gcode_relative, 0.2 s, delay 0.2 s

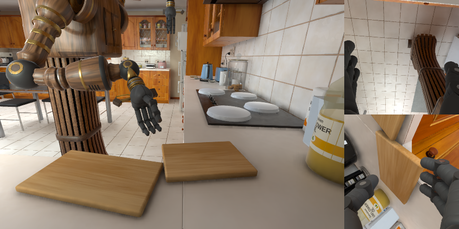R 454 -486 988, 49 -55 -68, -32 61 -73, 62, tips 0 -45 145, 23 35 147, 0 35 147, -23 35 146. L 434 371 1379, 0 0 -100, 0 -100 0, 126, tips 0 76 145, 23 -74 147, 0 -74 147, -23 -74 147. Camera 542 -1003 1195, -6 95 -31, 100 7 2

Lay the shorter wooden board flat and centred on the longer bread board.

T1 G91 G1 X-6.6 Y8.0 Z-11.0 A-6.1 B-4.0 C2.8 S51.3
T1 M100 (thumb) 0.0 7.2 0.9
T1 M100 (index) 0.0 -0.7 0.1
T1 M100 (middle) 0.0 -0.8 0.1
T1 M100 (ring) 0.0 -0.6 0.0
